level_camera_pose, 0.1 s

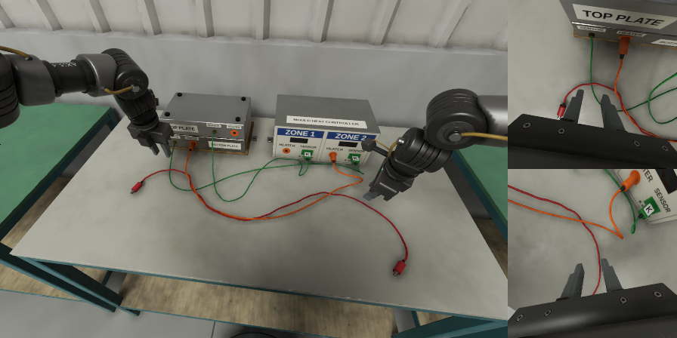R 325 515 384, -3 97 24, 57 -18 80, 32. L -295 517 539, 0 99 13, 97 4 -23, 32. Base. Head 3 48. Camera 620, 0 74 67, 100 0 0
R581629346497597524557482580032 L426629385500599513597504477032 B500500500 E500500

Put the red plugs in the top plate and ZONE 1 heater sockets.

R585629335492599515527488596032 L420629381497600505596504473032
